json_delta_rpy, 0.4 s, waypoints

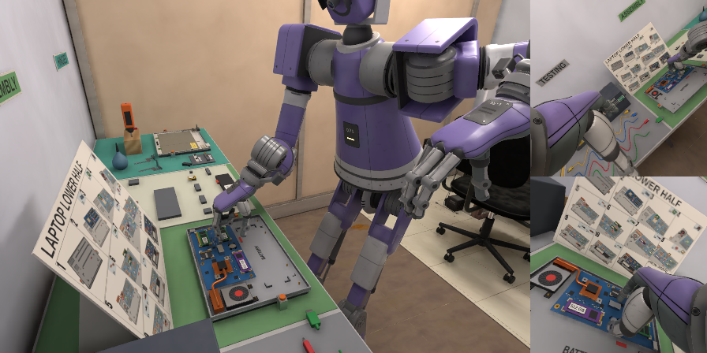R 424 -34 63, 3 8 -100, 92 -39 0, 24, tips 15 20 125, 15 74 126, 6 43 74, -10 40 66. L 324 381 317, 0 0 -100, -90 44 0, 96, tips 15 12 123, 21 -106 124, 4 -106 125, -13 -107 122. Base. Camera 750 538 528, -54 -72 -43, -80 60 -1

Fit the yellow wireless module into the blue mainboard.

{"right": {"position": {"x": -32.5, "y": -142.6, "z": 13.4}, "rotation": {"roll": -1.3, "pitch": 0.5, "yaw": 3.5}, "thumb": {"thumb_x": 0.0, "thumb_y": -0.6, "thumb_z": -0.1}, "index": {"index_x": -0.1, "index_y": -0.4, "index_z": -0.1}, "middle": {"middle_x": 0.0, "middle_y": -0.1, "middle_z": -0.2}, "ring": {"ring_x": 0.0, "ring_y": 0.0, "ring_z": 0.1}}, "left": {"position": {"x": 0.0, "y": -0.1, "z": -0.1}}}
